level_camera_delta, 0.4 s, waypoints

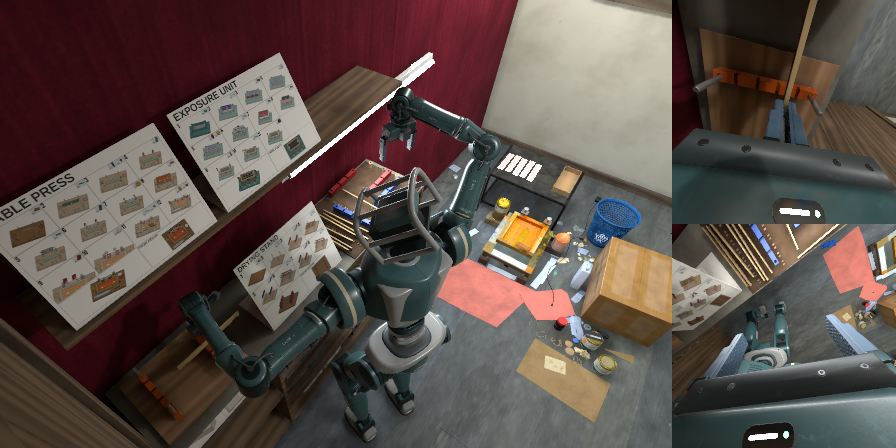R 203 932 1186, 0 100 0, 84 0 54, 110. L -433 1274 654, 2 100 1, 78 -1 -63, 5. Base. Camera 1430, -1 74 67, 100 1 0

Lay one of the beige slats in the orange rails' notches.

R500500500 L390545482500500501495 B500500500
